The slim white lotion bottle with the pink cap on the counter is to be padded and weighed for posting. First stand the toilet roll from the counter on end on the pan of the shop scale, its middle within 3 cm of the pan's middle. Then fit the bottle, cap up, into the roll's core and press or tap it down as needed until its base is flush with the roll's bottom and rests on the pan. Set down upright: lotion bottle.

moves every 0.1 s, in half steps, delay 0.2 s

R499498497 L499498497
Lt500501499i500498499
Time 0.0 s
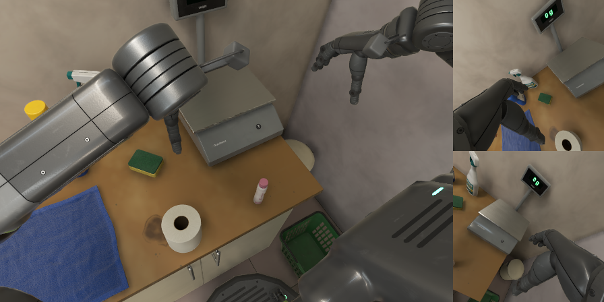C556 R565604364500600500449500586096t515488623i521606624m504606625r487607622l472604602e646595339 L478599326500600500551500414096t515512623i521394624m504394625r487393622l472396602e434577257

Lt500508497i500491496m500495498r500498499
Lt499515492i500484491m500490494r500492495l499495497
Lt501520487i500479485m500482487r500485490l499489492
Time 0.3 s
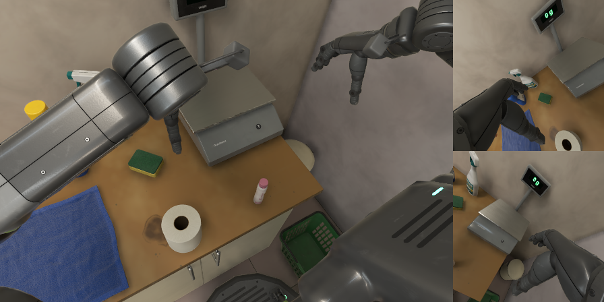C556 R565604364500600500449500586096t515488623i521606624m504606625r487607622l472604602e646595339 L478599326500600500551500414096t515512623i521394624m504394625r487393622l472396602e434577257

Lt501517487i500484488m500482486r500483488l498483485
Lt500510491i500490490l499487488
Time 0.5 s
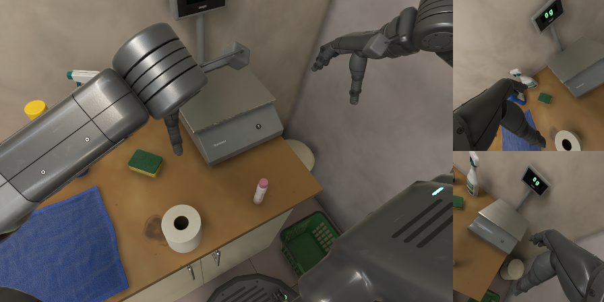C556 R565604364500600500449500586096t515488623i521606624m504606625r487607622l472604602e646595339 L478599326500600500551500414096t515523618i521385620m504387621r487388618l471393600e434577257

Li500495494m500493494r500492494
Lt499501498m500497498r500494495l499496495
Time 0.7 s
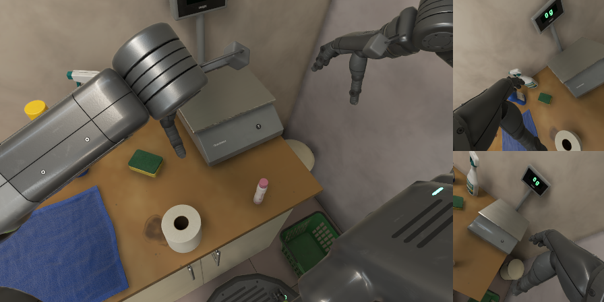C556 R565604364500600500449500586096t515488623i521606624m504606625r487607622l472604602e646595340 L478599326500600500551500414096t516534610i521374611m504374611r487376610l470382592e434577257

Lt500499500i500501501m500500501r500498499l500498498
L496506494502502496500t500495504i500504504m500505504r500505504l502504505
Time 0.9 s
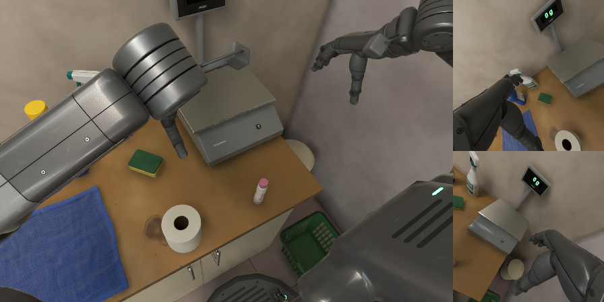C556 R565604364500600500449500586096t515488623i521606624m504606625r487607622l472604602e646595339 L478599326500600500551500414096t515536607i521371608m504370608r487372607l470378587e434577257

L496516489503504493500t500495505m500505505
L493530483508508488500t500496504i500506504m500505504r500506505
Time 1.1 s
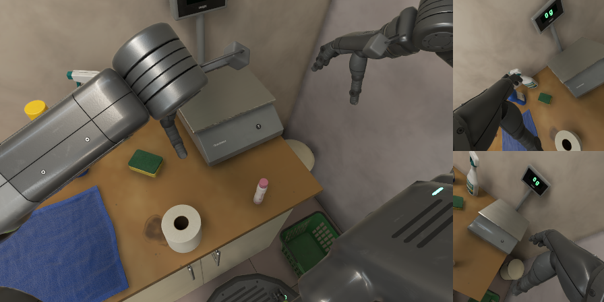C556 R565604364500600500449500586096t515488623i521606624m504606625r487607622l472604602e646595339 L478599326500600500551500414096t515536607i521371608m504370609r487371606l470377587e433578256

L488542474510514483500t500497503i500506504m500505504r500504503
L486554469511518477500t500497502
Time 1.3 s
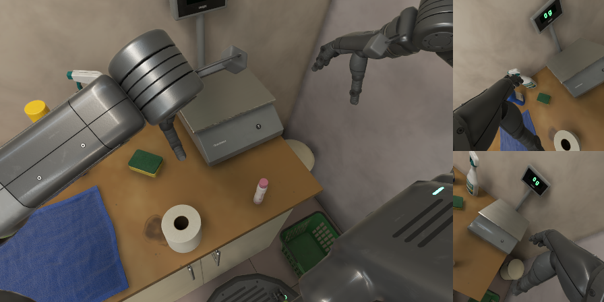C556 R565604364500600500449500586096t515488623i521606624m504606625r487607622l472604602e646595339 L478602325503600502549500413096t515532611i521374611m504374613r487375610l471382591e430581254

L486560464512518475500t500497502i500502502
L487564463511518472500t500499500i500499500
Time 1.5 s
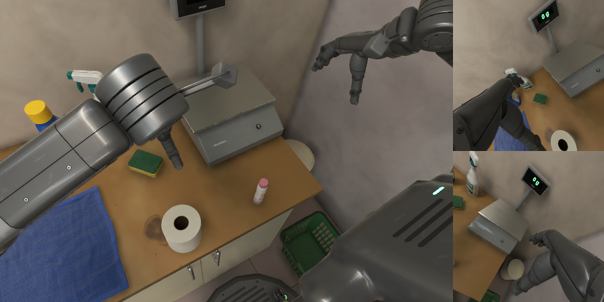C556 R565604364500600500449500586096t515488623i521606624m504606625r487607622l472604602e646595340 L477607323510599505544500410096t515530613i521379613m504377615r487378612l472382591e425588247

L487564463509520471500t500492504i500504502m500504501
L486564464509520471500t500499500i500501500m500501500
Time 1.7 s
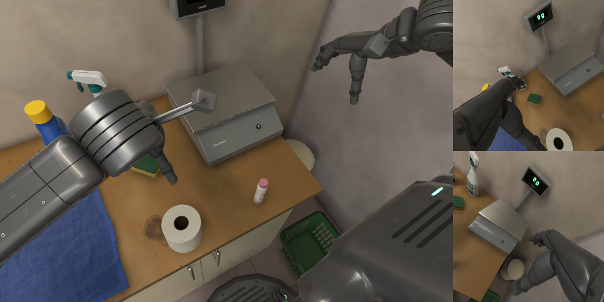C556 R565604364500600500449500586096t515488623i521606624m504606625r487607622l472604602e646595339 L476614319520598509538500407096t515528614i521379614m504379616r487379612l472382591e420597239

L485564466509520471500t500494503i500504502m500502501e486560400
L485566466507520470500t500503499i500498500m500498500e495552403
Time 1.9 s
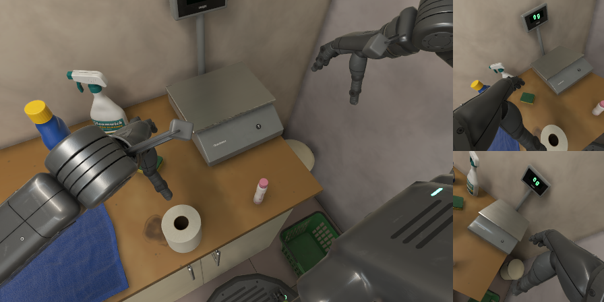C556 R565604363500600500449500586096t515488623i521606624m504606625r487607622l472604602e646595339 L475621316531595510531500405096t515525615i521381615m504381616r487379612l472382591e417605230

L486566469507520472500t500503499
L489568472505520471500i500498499
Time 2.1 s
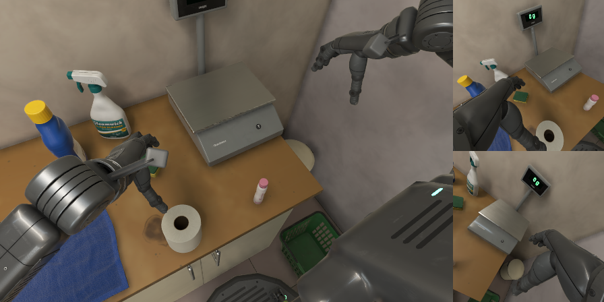C556 R565604363500600500449500586096t515488623i521606624m504606625r487607622l472604602e646595339 L474628312542590510524500403096t515523616i521382616m504381616r487379612l472382591e416610219

L490568475503518470500
L490564480502518472500
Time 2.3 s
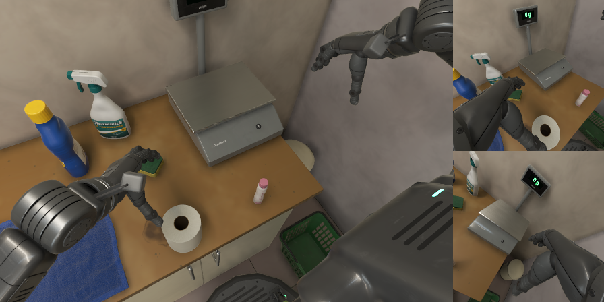C556 R565604363500600500449500586096t515488623i521606624m504606625r487607622l472604602e646595339 L473635309551585508516500401096t515526615i521380615m504379616r487379612l472382591e417615211

L492558485502516477500
L494544493502512481500
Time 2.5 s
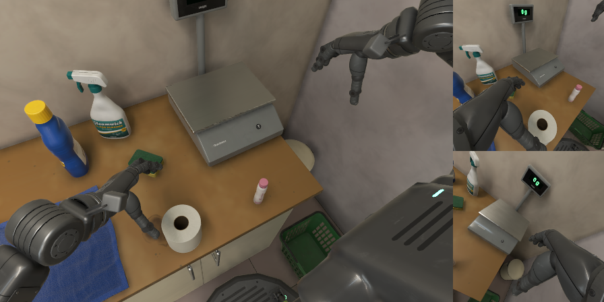C556 R565604363500600500449500586096t515488623i521606624m504606625r487607622l472604602e646595339 L473642306561579505509499400096t515527615i521380615m504379616r487379612l472382591e418618206

L497530496502508487500
L498516499501504494500
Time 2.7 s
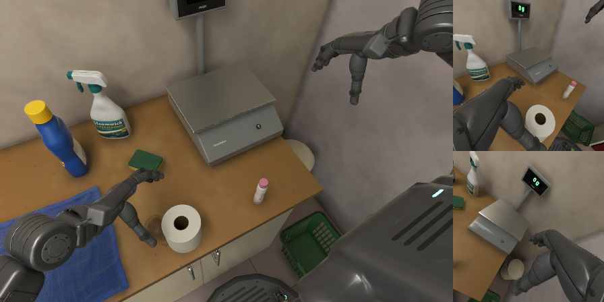C556 R565604363500600500449500586096t515488623i521606624m504606625r487607622l472604602e646595339 L472648305568574502504500400096t515527615i521380615m504379616r487379612l472382591e419620204

hold
hold
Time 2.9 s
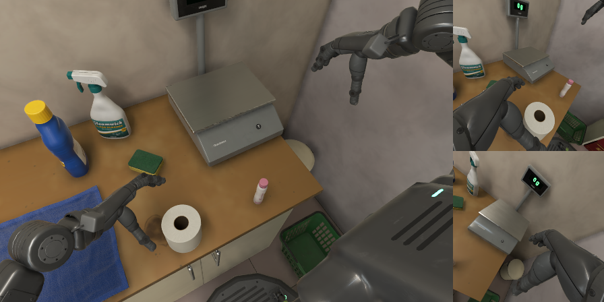C556 R565604363500600500449500586096t515488623i521606624m504606625r487607622l472604602e646595339 L472650305571571501501500400096t515527615i521380615m504379616r487379612l472382591e419621204

hold
hold
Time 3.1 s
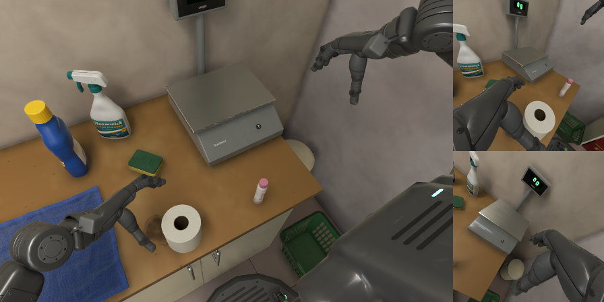C556 R565604363500600500449500586096t515488623i521606624m504606625r487607622l472604602e646595339 L472651305571571501501500400096t515527615i521380615m504379616r487379612l472382591e419621204

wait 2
L501496498
hold
L500498500
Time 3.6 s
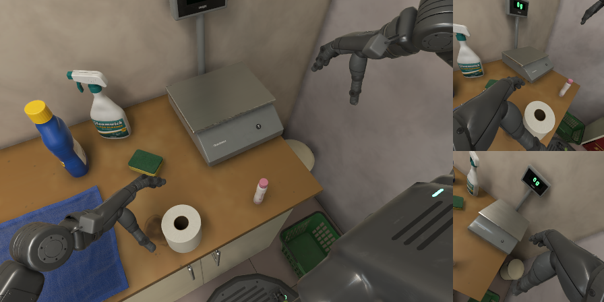C556 R565604363500600500449500586096t515488623i521606624m504606625r487607622l472604602e646595339 L472651305571571501501500400096t515527615i521380615m504379616r487379612l472382591e419621204

hold
L502502501t500497502i500503502m500503502r500503502l500502502
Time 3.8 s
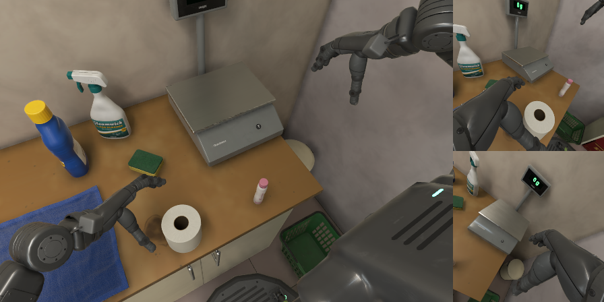C556 R565604363500600500449500586096t515488623i521606624m504606625r487607622l472604602e646595339 L472650304571571501501500400096t515527615i521380615m504379616r487379612l472382591e419621204

L509514500t500495503i500508506m500505504r500509506l500507506
L518528500i500505504m500505504r500505503l500509507
L527540499i500506503m500505503r500505503l500504503
